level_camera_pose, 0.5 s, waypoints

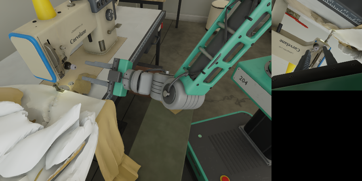R -176 349 428, -93 4 37, -24 68 -69, 41. Camera 1211, -3 73 69, 100 5 0
R456587357407504537476568431041

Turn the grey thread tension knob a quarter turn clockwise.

R444586362407500536475571434041
